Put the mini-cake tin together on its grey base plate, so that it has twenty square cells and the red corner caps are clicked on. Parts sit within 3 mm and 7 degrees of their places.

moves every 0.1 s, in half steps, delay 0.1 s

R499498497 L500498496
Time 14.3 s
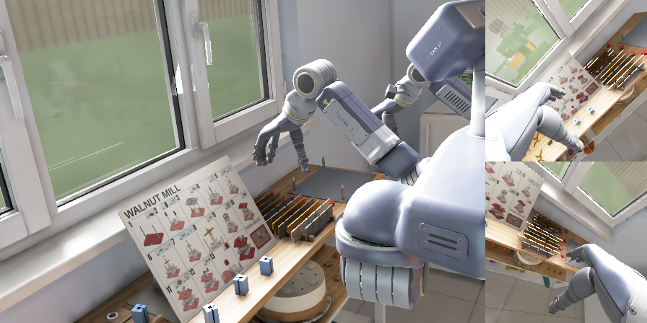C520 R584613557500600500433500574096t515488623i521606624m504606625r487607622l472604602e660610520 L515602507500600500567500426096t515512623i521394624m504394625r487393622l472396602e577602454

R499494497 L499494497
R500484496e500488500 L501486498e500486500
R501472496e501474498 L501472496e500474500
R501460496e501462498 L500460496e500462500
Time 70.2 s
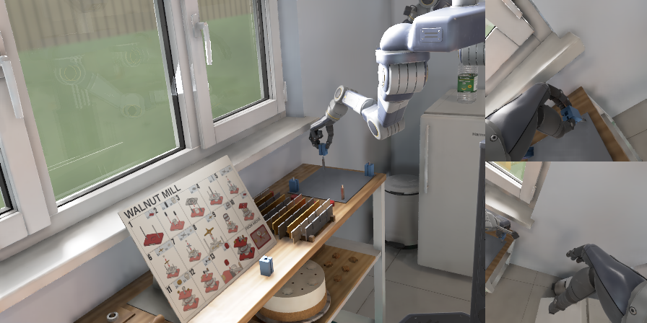C520 R646578716500600500435500576096t515488623i521606624m504606625r487607622l472604602e721575677 L566657701500600500581500441021t516471624i523435625m506436625r490458556l478459551e602612607

L499500497
L498502495500502500500
L498504495502504501500
L498506495502504501500
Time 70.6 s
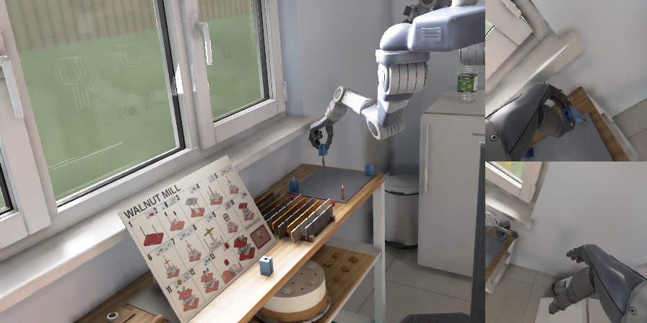C520 R646578716500600500435500576096t515488623i521606624m504606625r487607622l472604602e721575677 L565658701500600500580500441021t515472624i524435625m506436625r490457556l478459551e602612607

L500506496
L500508496
L501514496
L501518498
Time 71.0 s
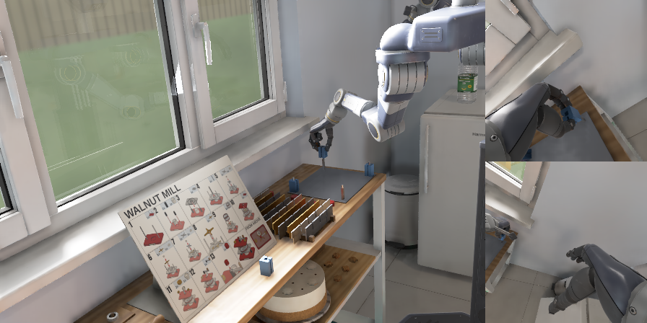C520 R646578716500600500435500576096t515488623i521606624m504606625r487607622l472604602e721575677 L565660700500600501580501439021t515472624i524435625m506436625r490457556l478459551e601614606

L499514497
L499510497
hold
hold
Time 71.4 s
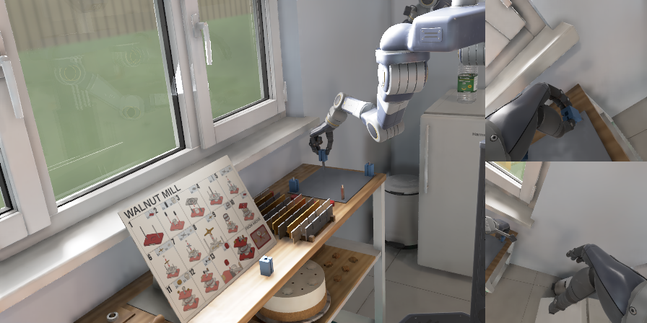C520 R646578716500600500435500576096t515488623i521606624m504606625r487607622l472604602e721575677 L565663701500600501580500439021t515472624i524435625m506436625r490457556l478459551e601614606

hold
hold
L500498496
L500496496
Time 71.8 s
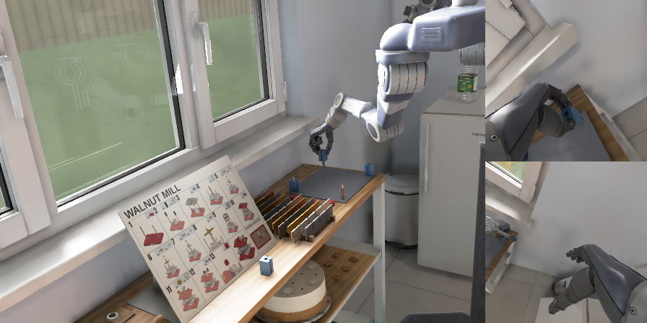C520 R646578716500600500435500576096t515488623i521606624m504606625r487607622l472604602e721575677 L565663701500600501580501439021t515472624i524435625m506436625r490457556l478459551e601614606

L500496496
hold
hold
L500504496
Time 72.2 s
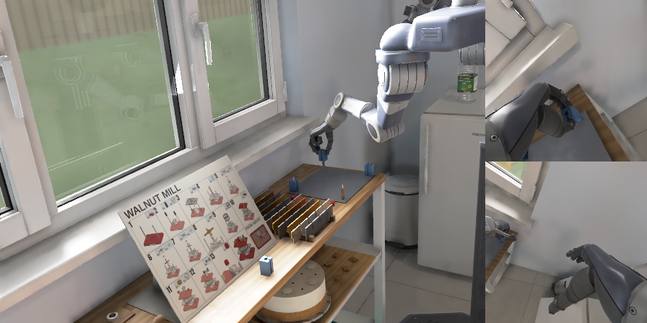C520 R646578716500600500435500576096t515488623i521606624m504606625r487607622l472604602e721575677 L565663700500600501580501439021t515472624i524435625m506435625r490457556l478459551e601614606

L500510496t502487496i499506498m500507498
L499518497
L499526497
L500528496
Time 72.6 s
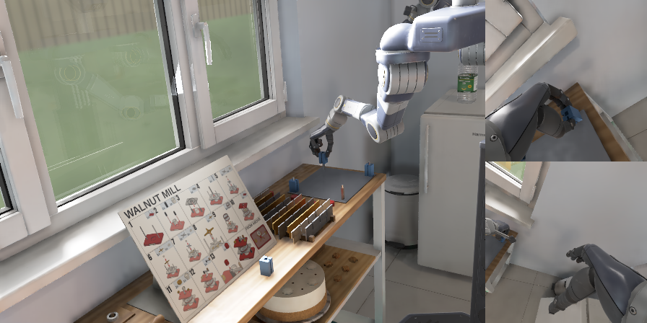C520 R646578716500600500435500576096t515488623i521606624m504606625r487607622l472604602e721575677 L565667700500600501580500440021t516471624i524435625m507436626r490457556l478459551e600614605

L501528496
L499520497
L499512497
hold
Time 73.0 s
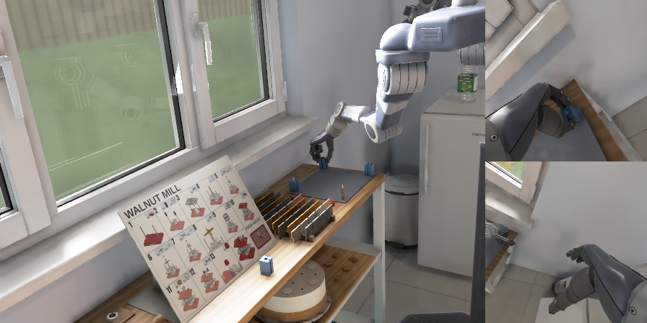C520 R646578716500600500435500576096t515488623i521606624m504606625r487607622l472604602e721575677 L565672700500600501580501439021t516472624i524435625m507436626r490457556l478459551e599614605

hold
Lt500490498i499505499m499505499
Lt500497500i500502500m500502500
Lt500501500i500499500m500499500
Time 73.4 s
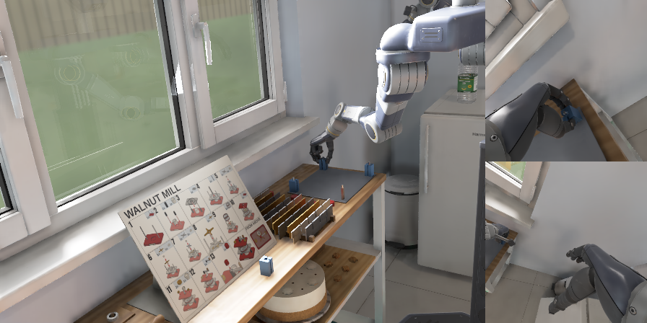C520 R646578716500600500435500576096t515488623i521606624m504606625r487607622l472604602e721575677 L565673700500600501580501439022t516472624i524435625m506436626r490457556l478459551e599614605

Lt500502500i500498500m500498500
Lt500503500i500496500m500496500
Lt500504500i500495500m500495500
Lt500504500m500494499r500501502l500500503
